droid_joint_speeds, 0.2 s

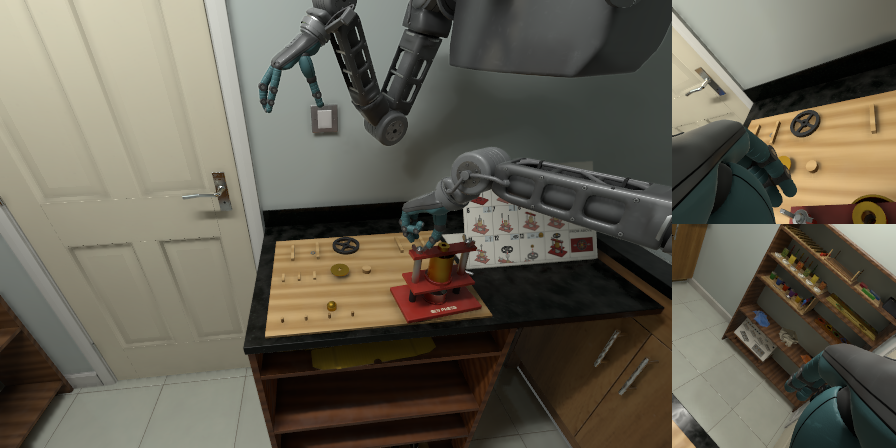R joints 10 11 -9 144 7 -115 16, 411 -205 1342, 0 0 -100, 100 0 0, 96, tips 15 -12 123, 21 106 124, 4 106 125, -13 107 122. L joints 6 46 -70 130 17 -51 7, 200 28 1074, -1 1 -100, -35 94 1, 27, tips 15 -26 124, 23 -68 125, 6 -68 125, -10 -40 66. Torso joints 685. Base. Camera 576 505 1465, -29 -81 -51, -94 35 -2

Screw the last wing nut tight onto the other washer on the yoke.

[0.00, 0.00, 0.00, 0.00, 0.00, 0.00, 0.00, 0.00, 0.000, 0.000, 0.000, 0.000, 0.000, 0.000, 0.000, 0.000, 0.000, 0.000, 0.000, 0.000, -1.20, -0.57, 0.53, 0.07, -2.02, -0.70, 1.82, 0.72, 0.000, 0.000, 0.000, 0.000, 0.000, 0.000, 0.000, 0.000, 0.000, 0.000, 0.000, 0.000, 0.000, 0.000, 0.000, 0.00]
